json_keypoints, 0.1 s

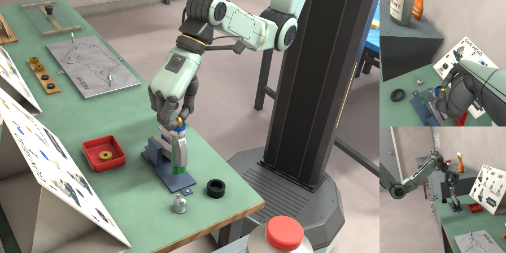R 694 4 168, 0 1 -100, 100 6 0, 5, tips 23 38 128, 24 71 131, 8 54 76, -13 51 68. Base. Camera 1302 503 747, -64 -49 -60, -63 77 5
{"arm": {"points": [694.6, 3.2, 287.8, 682.0, 3.3, 167.8, 706.8, 4.8, 167.8], "thumb": [23.2, 38.5, 128.2], "index": [24.0, 70.8, 131.2], "middle": [7.9, 53.9, 75.9], "ring": [-13.3, 50.5, 67.7]}, "base": [0.0, 0.0, 0.000]}

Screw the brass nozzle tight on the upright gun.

{"arm": {"points": [693.9, 5.1, 287.7, 683.7, 6.5, 167.7, 703.5, 3.4, 167.7], "thumb": [24.0, 53.6, 120.7], "index": [28.0, 53.1, 120.5], "middle": [7.8, 53.8, 75.8], "ring": [-13.3, 50.4, 67.7]}, "base": [-0.1, 0.0, 0.000]}
